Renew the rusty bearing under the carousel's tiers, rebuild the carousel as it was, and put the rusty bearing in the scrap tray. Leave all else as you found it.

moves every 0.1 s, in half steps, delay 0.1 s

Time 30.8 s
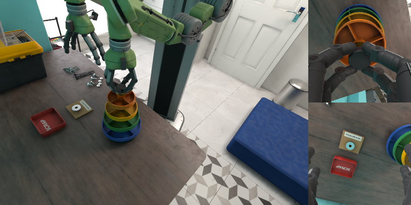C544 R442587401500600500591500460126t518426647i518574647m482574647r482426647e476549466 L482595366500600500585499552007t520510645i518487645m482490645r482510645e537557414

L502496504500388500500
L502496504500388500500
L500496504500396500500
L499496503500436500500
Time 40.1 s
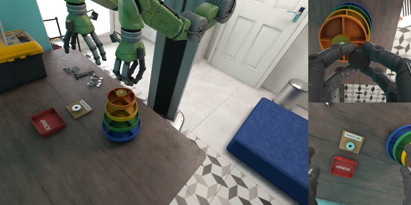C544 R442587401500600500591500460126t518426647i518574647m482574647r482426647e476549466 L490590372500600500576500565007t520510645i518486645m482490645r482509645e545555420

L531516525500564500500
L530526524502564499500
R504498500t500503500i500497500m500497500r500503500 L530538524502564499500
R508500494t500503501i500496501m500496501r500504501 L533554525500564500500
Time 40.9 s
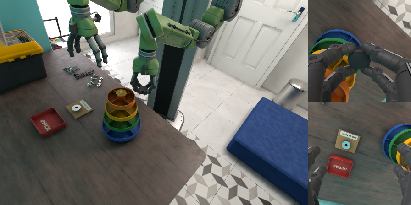C544 R449588396500600500591500460114t518434648i518564649m482564649r482436649e477549463 L503614383500600500597500476007t520510645i518486645m482490645r482509645e559568433

R574508436t500503501i500494501m500494501r500506501 L529602524500552500500
R579508432t500496498i500507497m500507497r500493497 L528600523499550503500
R581510431e517494451 L526598523499548503500
R579508432 L522584519500540500500
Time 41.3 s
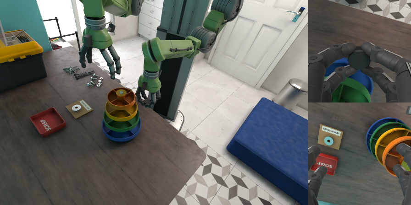C544 R465590381500600501591501460118t518432647i518566647m482566647r482434647e480549453 L509636388500600500581500441007t520510645i518486645m482490645r482509645e566575439

R576508435 L519572518500534500500
R567506444 L514558511498524501500
R554504454 L508546507498512501500
R536502468 L503532503
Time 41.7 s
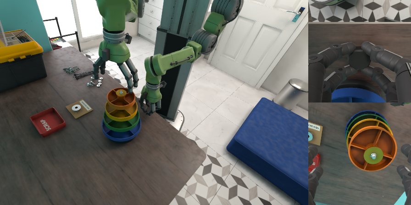C544 R479592368500600501591501460121t518431647i518569647m482569647r482431647e485548442 L512650390500600500568500427007t520510645i518486645m482490645r482509645e568578441

R523502483 L501522502500502500500t498484491i500525487m500523487r500477487
L501510502t498488494i500520491m500518491r500482491
R503498501
hold
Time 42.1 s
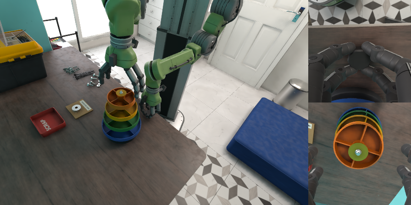C544 R482593365500600500591500460121t518431647i518569647m482569647r482431647e486548440 L512653390500600500568500426008t520510645i518486646m482490645r482509645e568578441

Lt498485492i500523488m500521489r500479489
Lt499487494i500519491m500517492r500482491
R501506502 L501502502501498502500t499493496i500513494m500511495r500489495
R499516503 L501502502500496500500t499504500i500501499m500497500r500503500
R499530503 L501502502500496500500t499512501i500492501m500488502r500512502
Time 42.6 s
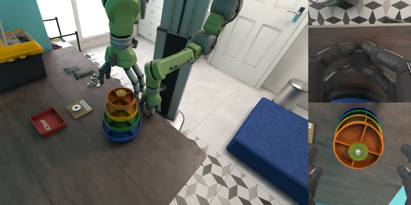C544 R482594365500600500591500460121t518431647i518569647m482569647r482431646e486549440 L512653390500600500568501427009t521511645i518486645m482490645r482510645e568579441

R498542501 Lt499512501i500491501m500487502r500514502
R498548501 L501500502t498511501i500491501m500487502r500514502
R501546502t500504500i500497500m500497500r500503500 Lt498503501i500496501m500495501r500506501
R502534504t500510500i500491500m500491500r500509500 L501490502t499500500m500499500r500501500
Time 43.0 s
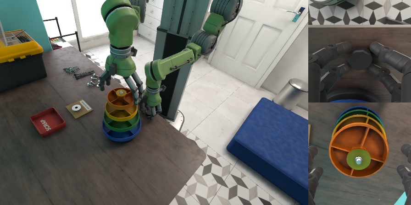C544 R482603365500600501591500460121t518431647i518568647m482568647r482432647e486554441 L512653390500600500569501428031t519524646i518477646m482476647r482524647e568579441

R502520504t500512500i500488500m500488500r500512500 L501478502
R501508502t500509500i500488500m500488500r500512500 L501460502t500499500i500501500
R499502503t500506500i500488500m500488500r500512500 L501448502r500499500
Rt500497500i500495500m500495500r500505500 L500440500
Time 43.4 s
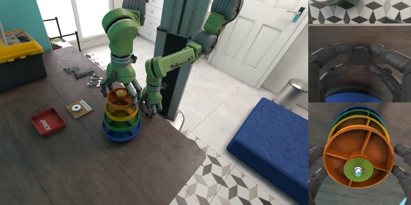C544 R482607365500600500591500460096t518443647i518555647m482555647r482444647e486556442 L512647390499600500569500428031t518523647i518477647m482476647r482524647e569578442

R501498502t500499501i500492501m500492501r500508501 L501442502
R501490502t500513502i500476500m500476500r500526500 L501456502
R501482502t500526500i500459494m500459494r500543495 L498472501
R501466502t500529499i500454492m500454492r500549492 L499488503
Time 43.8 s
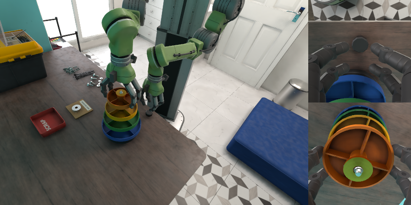C544 R482606365500600500591500460092t518443648i518552647m482552647r482445647e486555441 L512637390499600500569501428030t518523647i518477647m482476647r482523647e569576442

R501452502
R499444503
R500446504
R501460502
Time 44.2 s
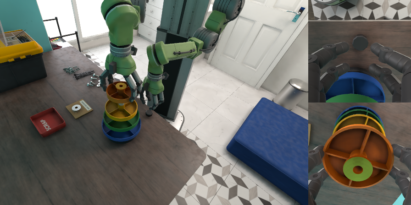C544 R482596365500600500591500460091t519444648i518551647m482551647r482446647e486550441 L512636390500600500569501428030t518523647i518477647m482476647r482523647e569576442

R501476502
R501488502
hold
L501498502
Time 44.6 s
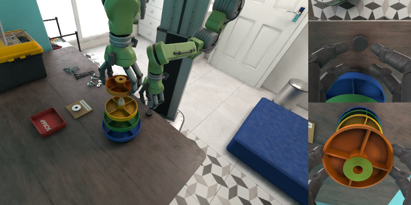C544 R482592365500600500591500460091t519444648i518551647m482551647r482446647e486548440 L512636390500600500569501428030t518523647i518477647m482476647r482523647e569576442

hold
hold
hold
L498500501
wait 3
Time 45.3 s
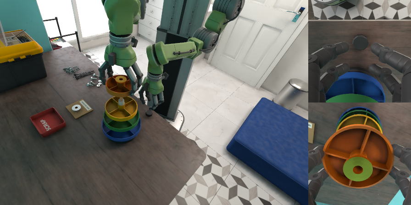C544 R482592365500600500591500460091t519444648i518551647m482551647r482446647e486548440 L511636390500600500569501428030t518523647i518477647m482476647r482523647e569576442

R495498509
R490498518
R481498531502500499500
R469500543504500498500
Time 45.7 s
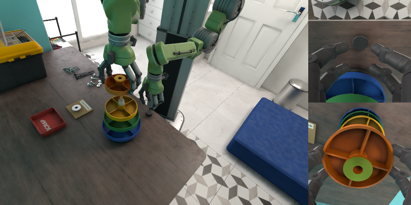C544 R480592369500600501591500460091t519444648i518551647m482551647r482446647e485549443 L511636390500600501569501428030t518523647i518477647m482476647r482523647e569576442

R459504556506500499500
R456512564506500499500
R454524564506500499500
R456536559
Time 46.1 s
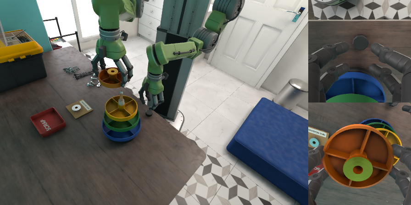C544 R470595381501600504591501460091t519444648i518551647m482551647r482446647e482551452 L511636390500600500569501428030t518523647i518477647m482476647r482523647e569576442

R460548553504500498500
R467556548
R470562544503500501500
R471566542e499530538 L501498502t500503500i500497500m500498500r500503500
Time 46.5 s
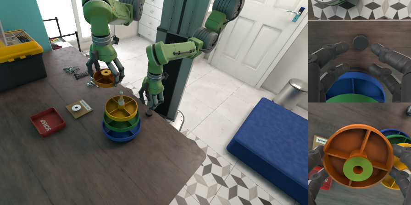C544 R462607392502600506592501460091t519444648i518551647m482551647r482446647e480559461 L511636390500600500569501428030t518523647i518477647m482476647r482523647e569576442

R472566541 L498490501496498502500t500506500i500495500m500495500r500505500
R474566540 L493478499495498502500t500505500
R472566541 L486460493492494506500
R472566541 L476442486487490510500
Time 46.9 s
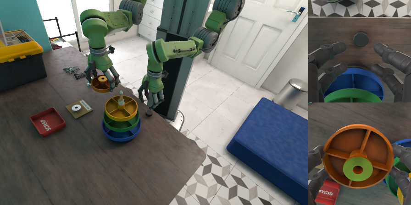C544 R456622400502600506592501460091t519444648i518551647m482551647r482446647e480565469 L510631389497600497571499430040t518528647i518472647m482472647r482528647e569575442

R472566541 L467430480481488515500
R472566541 L458424475475484518500
R472564541 L455428472471482519500
R474564540 L453438473471482519500
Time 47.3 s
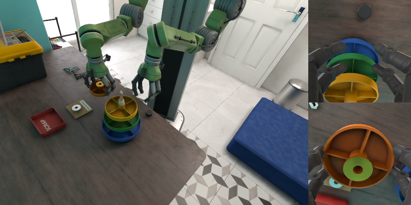C544 R450637409502600506592501460091t519444648i518551647m482551647r482446647e481571475 L501616383486597478579497439040t518529647i518472647m482472647r482528647e568574442

R475560537498500501500 L453448473472482521500
R477556532 L453456473472482521500
R486550522495500502500 L457464473474484520500
R494542511491500504500 L461470476475486518500
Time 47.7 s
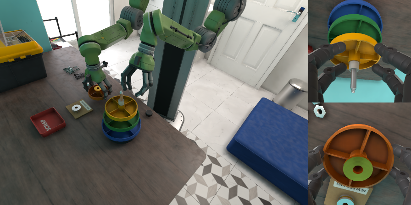C544 R445650415502600505591500460091t519444648i518551647m482551647r482446647e481574478 L490606376477587457587499450040t518529647i518472647m482472647r482528647e566575442

R499528507491500504500 L470478483482488513500
R502516504493500503500 L482486490489492509500
R501508502 L494494496494498505500
hold
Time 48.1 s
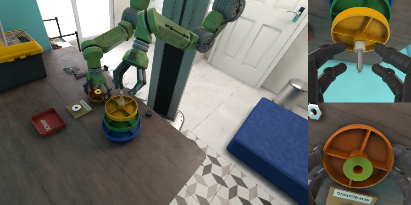C544 R444654416500600500592500460091t519444648i518551647m482551647r482446647e483576481 L485602373474581448590500456040t518529647i518472647m482472647r482528647e565576442

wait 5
L503500501
hold
hold
hold
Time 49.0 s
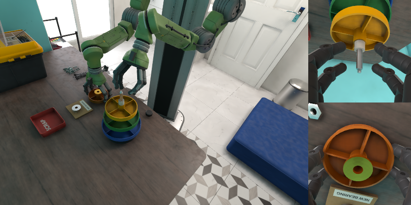C544 R444654416500600500592500460091t519444648i518551647m482551647r482446647e483576481 L485603373474581447589500455040t518529647i518472647m482472647r482528647e565576443

R503502501500498500500t500514501i500476499m500477499r500525500 L498504496
R503502501500496500500t500499500i500500501m500500501r500500501 L495512489
Ri500501500m500501500r500499500 L491522480
Rt500499500i500501500m500501500r500499500 L487532471500498500500
Rt500499500i500501500m500501500r500499500 L483536468
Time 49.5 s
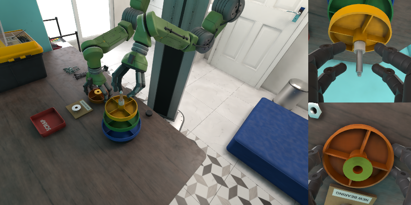C544 R445654416500600500592500461096t519442647i518553647m482553647r482443647e483576481 L484606370474581447590500455040t518529647i518472647m482472647r482528647e563576441

R501498502t500498500i500502500m500502500r500498500 L484536470t500497500i500504500m500503500r500497500
R502490504t500493500i500510500m500510500r500492500 L490526478t500491500i500509500m500509500r500491500
R502478504i500511500m500511500r500492500 L496514486t500488500i500513500m500512500r500488500
R503460501t500496499r500495499 Lt500488500i500512500m500512500r500488500
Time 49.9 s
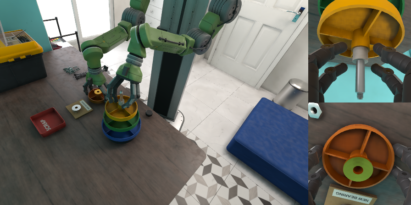C544 R445653416500600500592500461107t519436647i518560647m482559647r482438647e483575482 L480613363474581447590500456029t518523647i518478647m482477647r482523647e560577438

R503446501r500499499 Lt500496499i500506498m500505498r500495498
R501440502t500500499r500499500 Lt500487494i500520490m500517492r500483492
R500442500r500500501 L500498500t500477488i500534481m500528484r500472484
R500456500 L500490500t500473485i500538477m500530482r500471482
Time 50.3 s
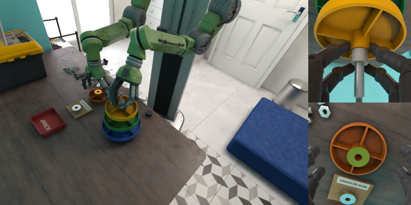C544 R445642416500600500592500461114t519435646i518565647m482565647r482434646e484573483 L480614363474581447590500456020t518519647i518482646m482492642r482507642e560577438

R503472501r500501500 L501478502i500537479m500522487r500478487
R503488501 L503460501t500472485i500540477m500524486r500476486
L503442501t500472486
R501498502 L503422501
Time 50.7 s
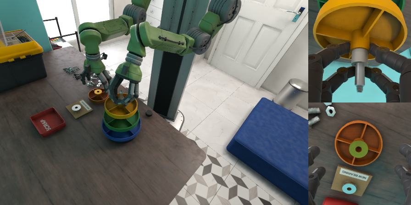C544 R445637416500600500592500461114t519435646i518565647m482565647r482435647e484572483 L480608363474581447590500456019t518517646i518482646m482495641r482505641e559575437

L501414502
L501420502
L501432502
L503452501
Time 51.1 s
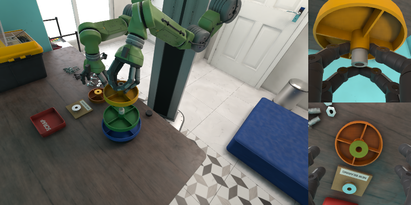C544 R445637416500600500592500461114t519435646i518565647m482565647r482435647e484572483 L480591363474581447590500456019t518517646i518482646m482495641r482505641e555571435

L503472501
L502488499
L501494502
hold
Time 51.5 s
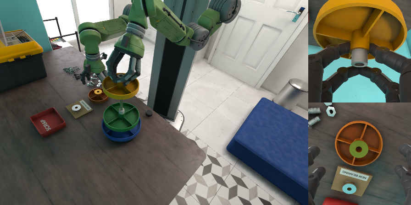C544 R445637416500600500592500461114t519435646i518565647m482565647r482435647e484572483 L480586363474581447590500456019t518517646i518482646m482495641r482505641e554570434

hold
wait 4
R502498499
hold
R503500501
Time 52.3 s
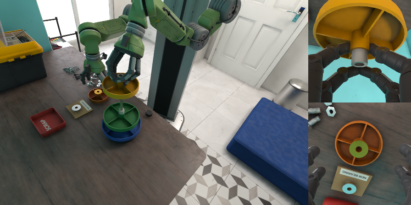C544 R445637416500600500592500461114t519435646i518565647m482565647r482435647e484572482 L480586363474581447590500456019t518517646i518482646m482495641r482505641e554570434

hold
L507498501
L513498501500496500500
L526498504502490499500
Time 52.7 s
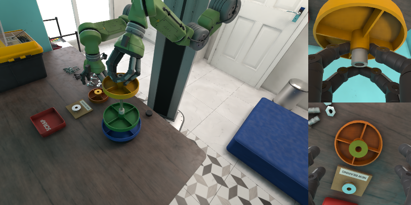C544 R445637416500600500592500461114t519435646i518565647m482565647r482435647e484572482 L481586363474581447590500456019t518517646i518482646m482495641r482505641e555570434

L540498506502484499500
L558502507501478497500
L575506506501472497500
R505496498498500501500t500506500i500496499m500496499r500506500 L582518507503470497500
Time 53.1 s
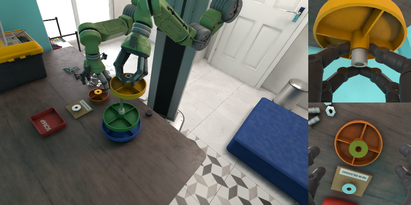C544 R445637416500600500592500461114t519435646i518565647m482565647r482435647e484572482 L491586364483582445595499469019t518517646i518482646m482495641r482505641e559571437

R512494492496500502500t500512500i500490499m500490499r500511500 L580536508503472497500
R521488484493500503500t500511500i500489499m500489499r500512500 L571558507501474497500
R531482471487500506500t500508500i500488500m500488500r500512500 L562578505501480497500
R544476456482500508500t500505500i500487500m500487500r500512500 L553588505499484498500
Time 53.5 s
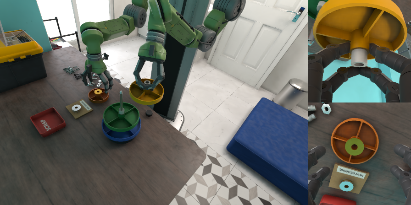C544 R448635413498600496592500461092t519446646i518555646m482554646r482447647e485573484 L507596365495583444599498488019t518517646i518482646m482495641r482505641e569575443

R559472445475500509500t500504500i500487500m500487500r500512500e513498518 L548596505499486498500
R564466438472500510500t500506500i500488500m500488500r500512500 L544596506500486500500
R569464434472502510500t500508500i500488500m500488500r500512500 L545596508500488500500
R570462431472502510500t500509500i500488500m500488500r500512500 L544594506499488498500
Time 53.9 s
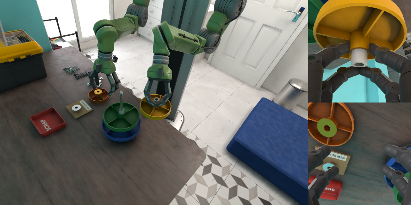C544 R460629400490597479592501461071t519453646i518539646m482539646r482461647e487573487 L518617366502583444600497499019t518517646i518482646m482495641r482505641e577580449

R568464432470500511500t500509500i500495500m500495500r500505500 L544596504499488498500
R568464432470500511500t500511500i500495500m500495500r500505500 L539588504498490501500
R567466435472500510500i500499500m500499500r500501500 L536576506498490501500
R560468442474500510500t500506499i500488498m500488498r500513497 L527562506499492503500
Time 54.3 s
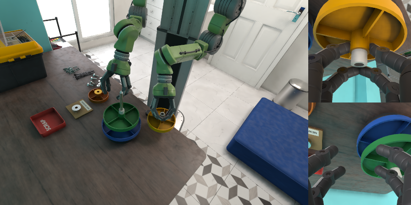C544 R474621384482589459592501460049t519465646i518531646m482531646r482470647e488574486 L527637366507582443600497507019t518517646i518482646m482495641r482505641e581582452

R549474454479500507500t500501500i500498500m500498500r500501500 L515550504497496503500
R537480466483500506500t500503500i500497500m500497500r500503500 L509538505497498503500
R523488479489500505500t500514497i500484495m500484495r500515495 L503526503497500503500
R512492488t500501501i500502501m500503501r500497501 L501514502
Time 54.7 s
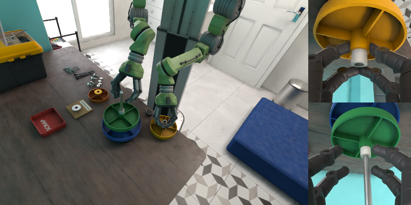C544 R484616374477582447592500460039t519470646i518525646m482525646r482475646e489575483 L530647367507581442599499511019t518517646i518482646m482495641r482505641e582583453

R505496498497500499500t500498501 L501506502499500503500
hold
L501502502
Ri500502500
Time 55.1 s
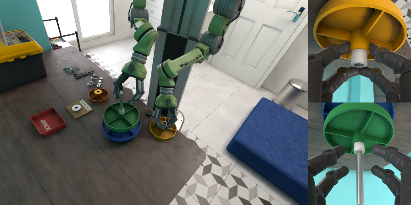C544 R485615373476581446591499460039t519472646i518527647m482528647r482472647e489575483 L530648367506581442599501511019t518517646i518482646m482495641r482505641e582583454

hold
R498500501
R496500502
hold
hold
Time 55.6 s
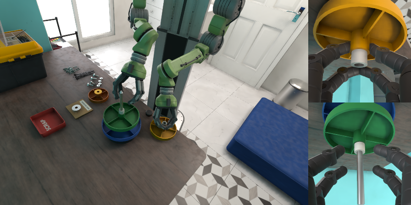C544 R485616373477581446591499460041t519472646i518528647m482529647r482472647e489575483 L530648367506581442599501511019t518517646i518482646m482495641r482505641e582583454

hold
R498504496 L501502502500498500500t500485494i500522491m500513493r500487493
R495512489 L501502502499496498500t499500500i500501500m500501500r500499500
R491524480501500502500 Lt500501500i500499500m500499500r500501500
R489532470 Lt500501500i500499500m500499500r500501500
